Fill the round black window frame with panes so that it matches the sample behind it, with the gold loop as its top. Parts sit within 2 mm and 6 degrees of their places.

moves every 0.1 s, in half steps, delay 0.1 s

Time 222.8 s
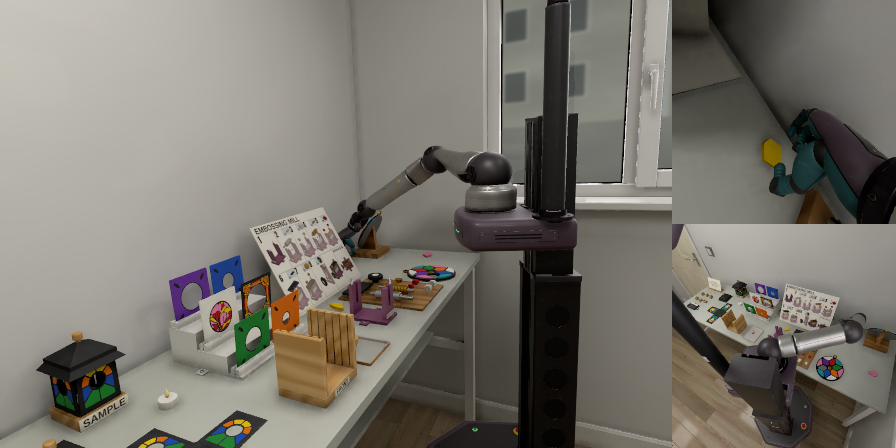C510 R499614685503598517402500518028t516517607i516577607m506544574r490540566l479540559e588516633

R501530495
R501520497
hold
hold
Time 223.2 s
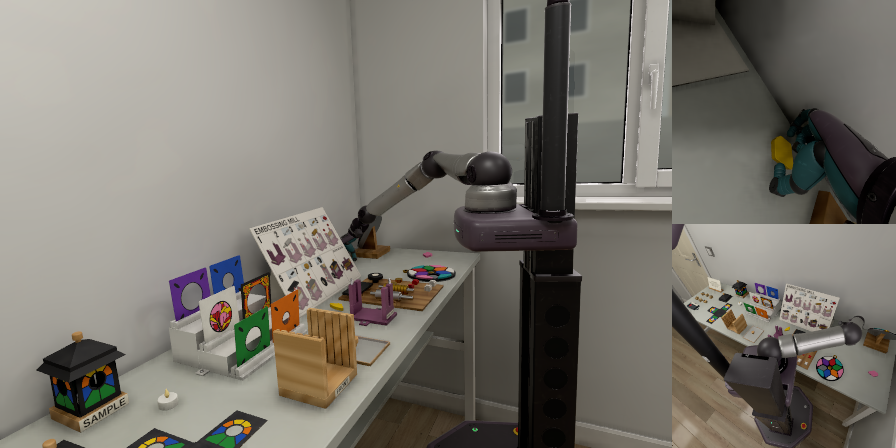C510 R500619684503599517402500518028t516517607i516577607m506544574r490540566l479540559e588520633

hold
Rt501506499i500495500
hold
Ri501495500
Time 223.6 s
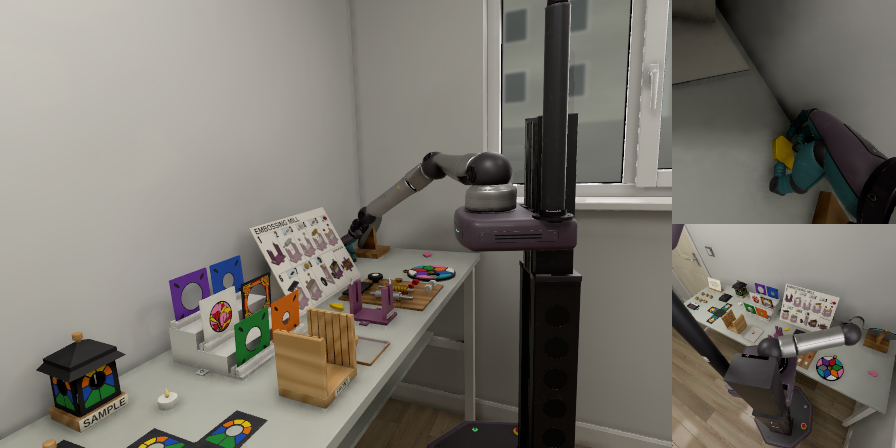C510 R499620684503598517402500518024t516520607i516574607m506544574r490540566l479540559e587520633

Ri500495500
Ri500495500
Rt500497500i500499500
Rt500500499i500499499m500500499r500500499
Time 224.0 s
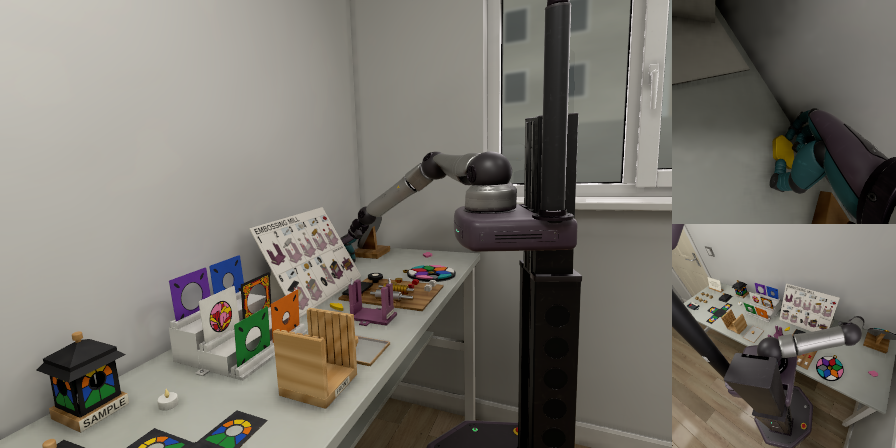C510 R499620684503598517402500518020t517522606i517570608m506544574r490540566l479540559e587520633

Rt500502499i500499499m500500497r500500497l500500498
Rt500504500i500496499
Rm500500497r500500497l500500497
Rt500504500i501494499m500500497r500500497
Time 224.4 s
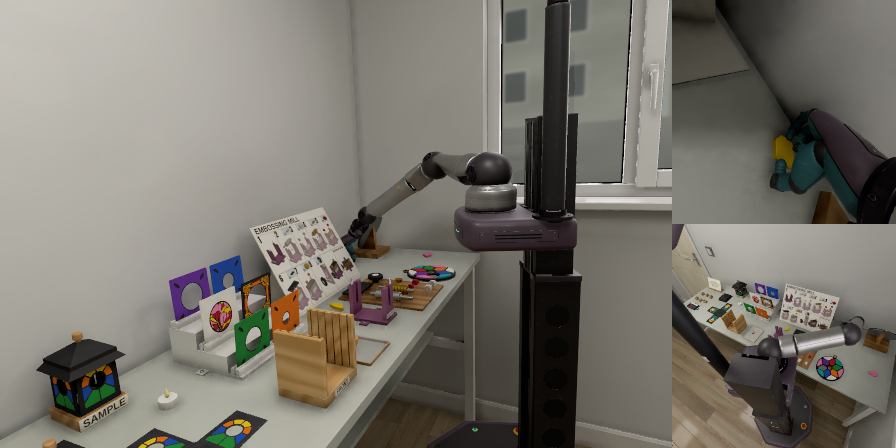C510 R499620684503598517402500518019t516522606i517570607m506544571r490540563l479540557e587520633

Rt500505499i501493498m500500497l501501498
Rm500500497r500500497l501501498
Rt501506498m500500497l500501498
Rm500500497r500501497l500500498
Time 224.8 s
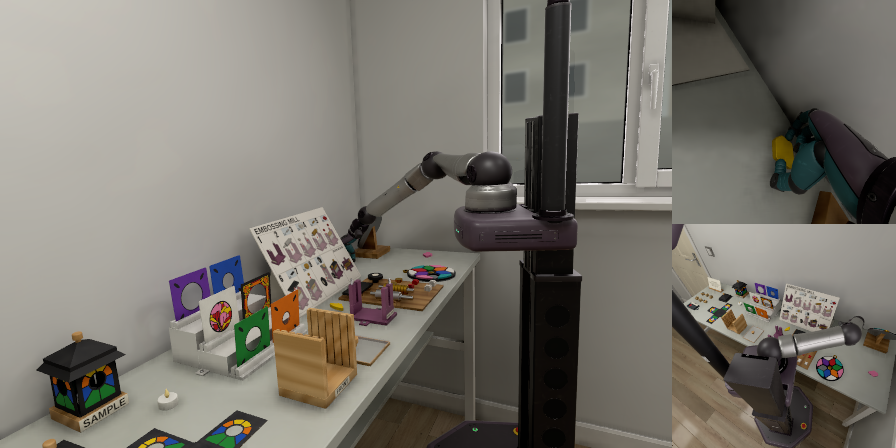C510 R499620684503598517402500518019t516522607i517570608m506544567r490540560l479541554e587520633

R503498498
R502482496m500501497r500501498l500501498
R502464496500498500500
R502448496504488502500
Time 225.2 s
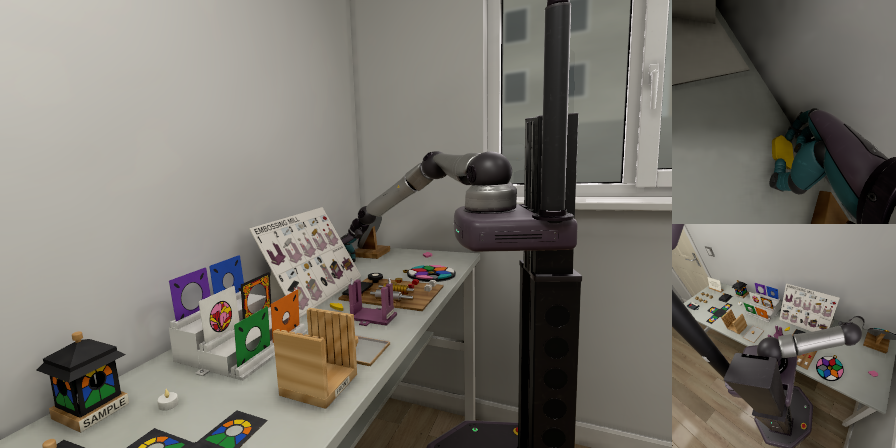C510 R500619684503599517402500518019t517523607i517570608m506544564r490541557l478541552e588520633

R505440497505476504500r499501499
R509440495506464506500
R510438494507456508500
R514440489509450506500
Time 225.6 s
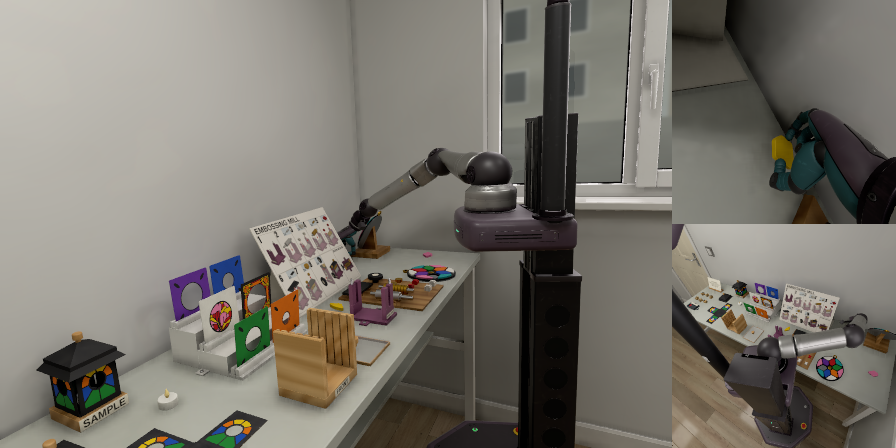C510 R500611684499598519400498506020t517523607i517570608m506545563r490542556l478542551e592517633

R518440487509448506500
R524444481510448505500
R529450478509448504500
R536464471509448504500
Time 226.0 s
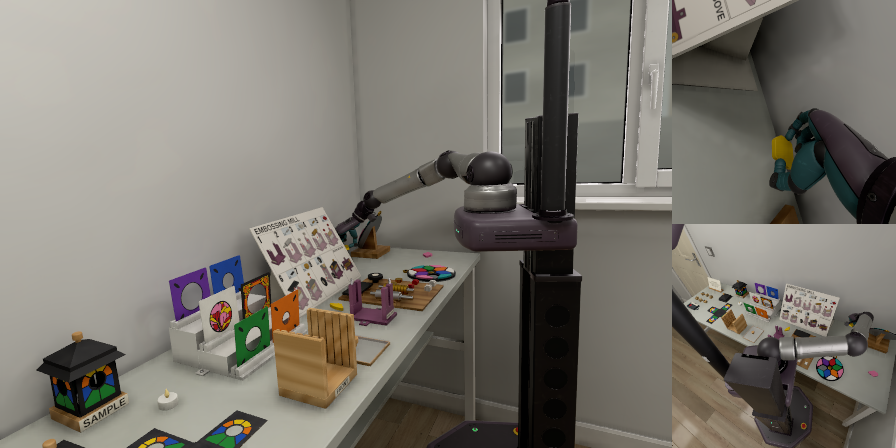C510 R502602682490597523402495479020t517523607i517570608m506545563r490542556l478542551e601520634

R543476467511448503500
R547488462511448503500
R549492461512448500500
R549496461512448500500
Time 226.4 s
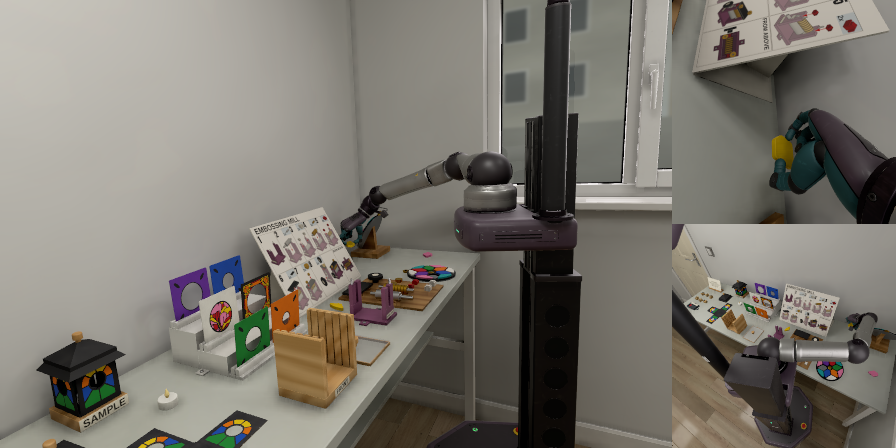C510 R508598678483595525412496453020t517523607i517570608m506545563r490542556l478542551e609522634

R549498461513448499500
R548498459515448498500
R549498461515450498500
R548498459517450497500t499505498r500501499l500500499
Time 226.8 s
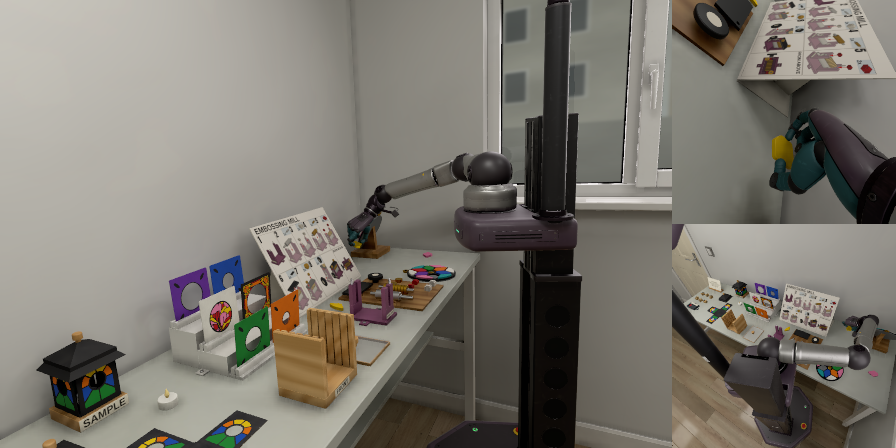C510 R515598672476594526428501430020t517523607i517570608m506545563r490542556l478542551e615524634

R549498461519450496500
R548500459520450495500
R548500459521450492500
R549500461521450492500
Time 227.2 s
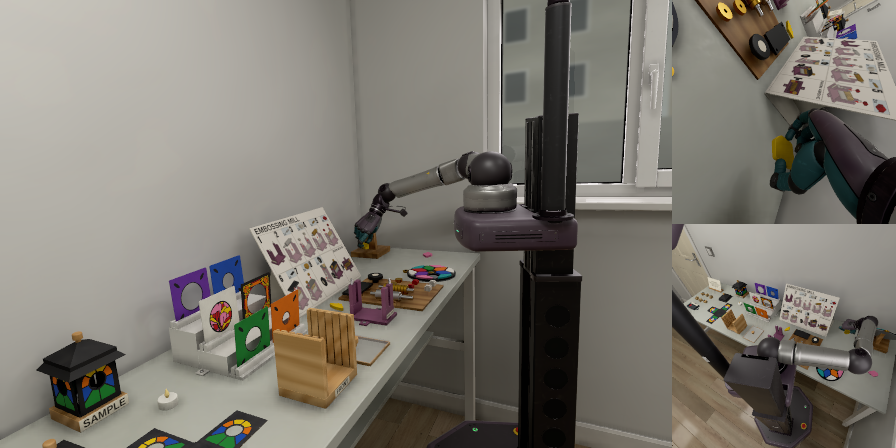C510 R522598666471591528449510415019t517523607i517570608m506545563r490543555l478542551e620523633

R549498461523452491500
R551500460525452492500
R550498458527452491500
R548500459525452487500
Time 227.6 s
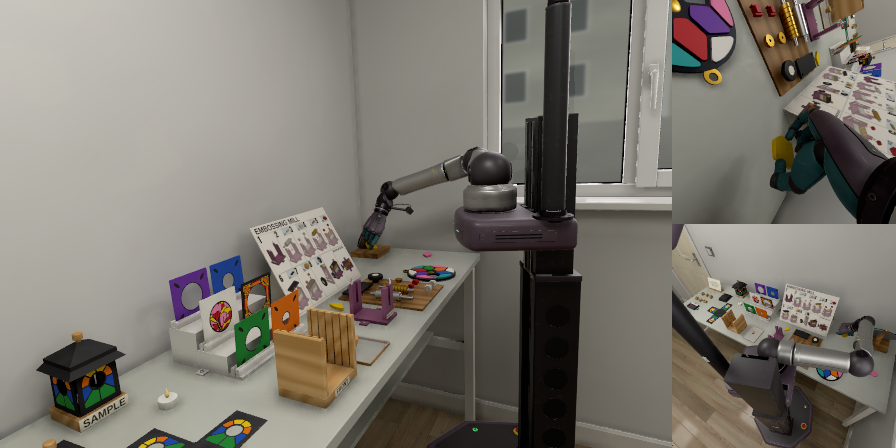C510 R529598661467589532473523407019t517523607i517570608m506545563r490543555l478542551e624519632

R548498459523454484500
R546498460519454481500
R546498460518456480500
R546500460517456478500
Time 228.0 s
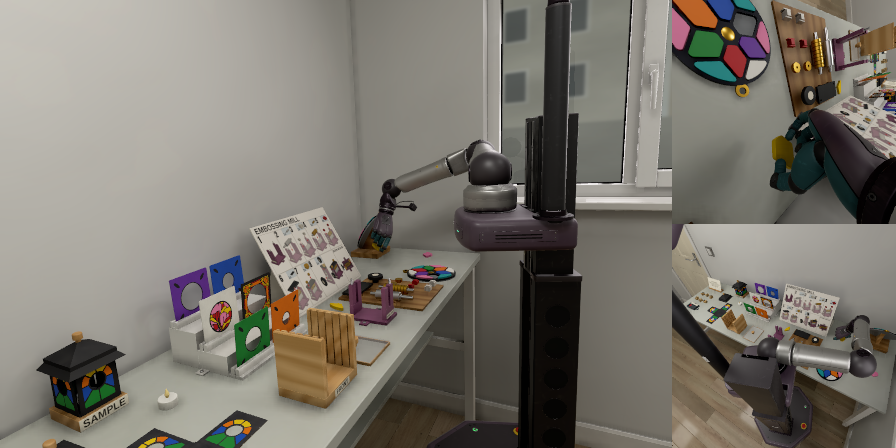C510 R536598655466587534499536407019t517523607i517570608m506545563r490543555l478542551e627513631

R546498460519456477500
R546498460518456475500
R546498460518456475500
R544498461512456474500
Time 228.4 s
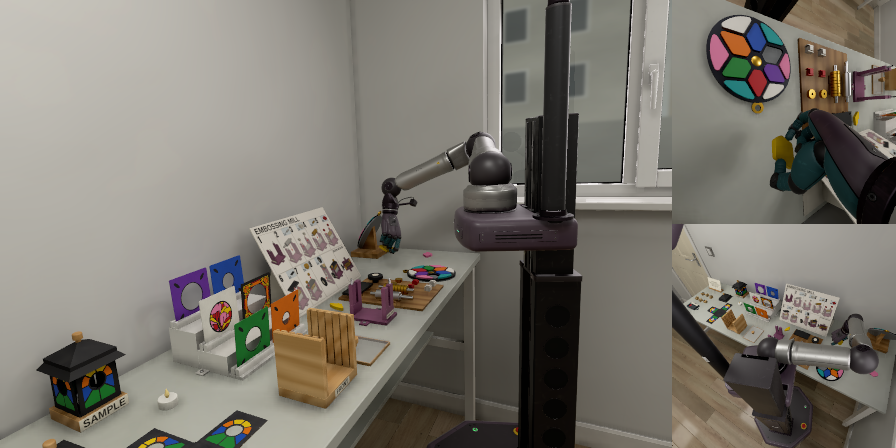C510 R543598649468588535525543413019t517523607i517570608m506545563r490543555l478542551e626506630

R546498463507456470500
R546498463504456467500
R544498461501456467500
R544498461501456467500
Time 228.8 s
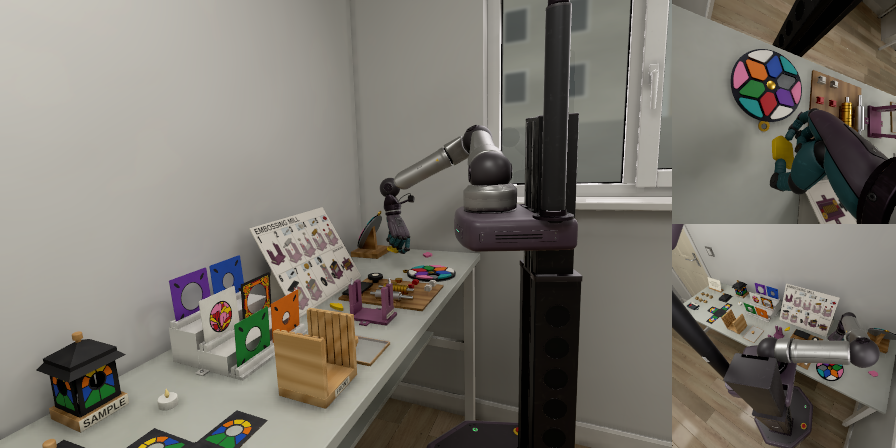C510 R551598644474591532550541424019t517523607i517570608m506545563r490543555l478542551e623500629

R543496463499454468500
R544496464499454468500
R544498464498454469500
R546498463497454472500e476486498
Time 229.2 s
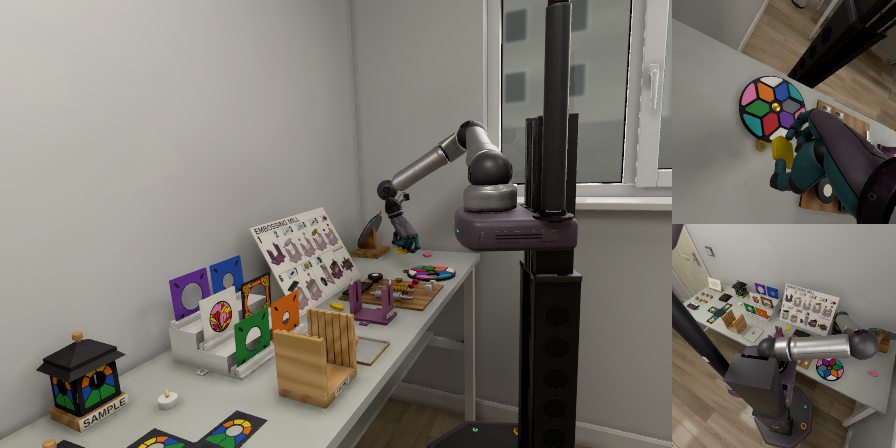C510 R557598638482595527573531439019t517523607i517570608m506545563r490543555l478542551e618496629

R544498461495454473500e476488498
R544498461495452473500e478490499
R546498463493452474500
R546498463493452474500
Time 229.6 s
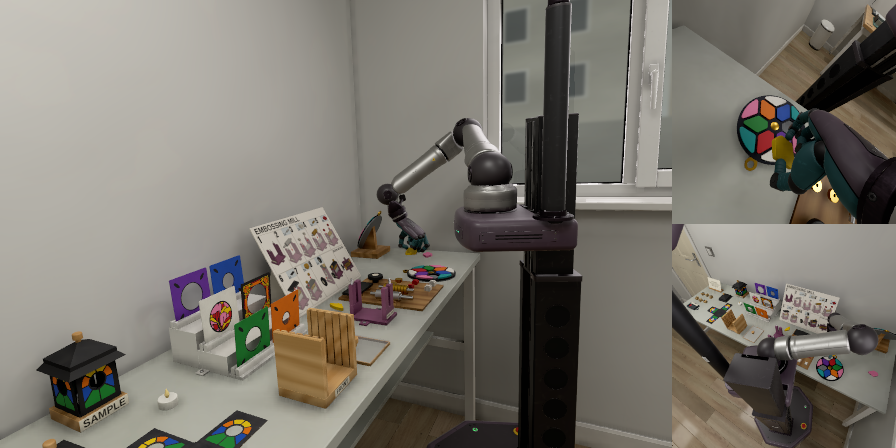C510 R564598632491597521590518459019t517523607i517570608m506545563r490543555l478542551e615494628

R543498463492452475500
R544498461491450477500
R543500463489450478500
R544508464490450480500
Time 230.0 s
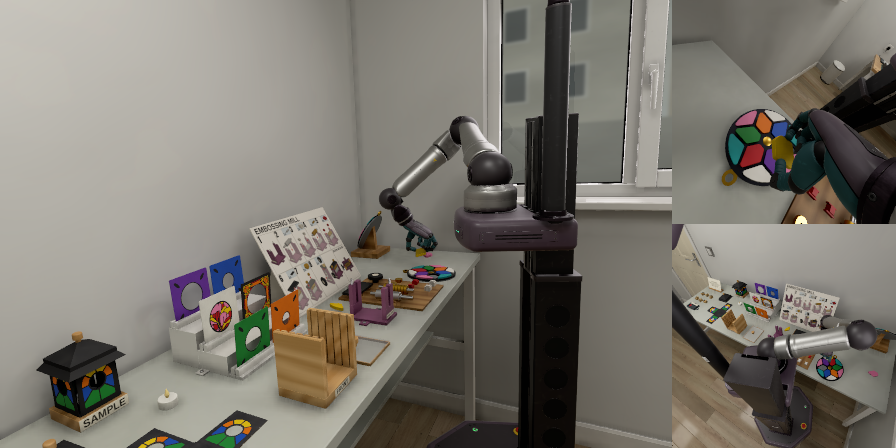C510 R571598627498599515599504483019t517523607i517570608m506545563r490543555l478542551e611491628

R540518466490450480500e484506505
R535530472490450483500
R526542477489448486500
R520550483488448488500
